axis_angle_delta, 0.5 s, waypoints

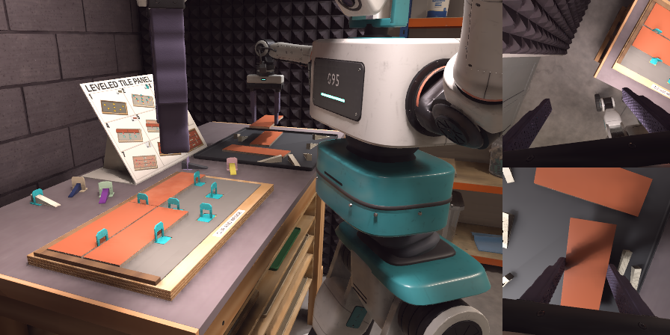R 66 -739 986, 0 0 -100, 86 -51 0, 75. L 458 267 1193, 0 0 -100, 0 -100 0, 128. Base. Camera 475 686 1277, -23 -92 -31, -97 24 -1

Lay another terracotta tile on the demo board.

right position: 12.1 13.6 0.1; rotation: -0.25 -0.29 -0.92 3.1; gripper: 6.5
left position: 0.0 0.0 0.0
base: 0.0 0.0 0.0
